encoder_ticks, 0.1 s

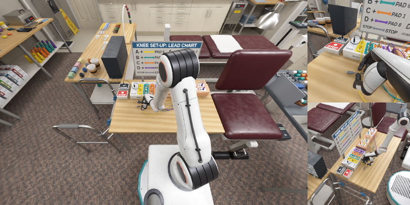R joints -20 37 128 -2 -35 53, 566 260 38, 3 45 -89, 100 -4 1, 3, tips 24 49 154, 26 85 157, 8 62 105, -14 57 94, -30 55 85. Torso joints 562. Base. Head 0 54. Camera 14 157 858, 58 0 -81, 0 -100 0
1822,2473,3505,2023,1644,2647,3,24,49,154,26,85,157,8,62,105,-14,57,94,-30,55,85,562,0,0,2048,2049,2668

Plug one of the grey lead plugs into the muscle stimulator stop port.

1835,2481,3501,1979,1636,2669,3,24,49,155,26,84,156,8,62,105,-14,58,93,-29,55,85,562,0,0,2048,2048,2668
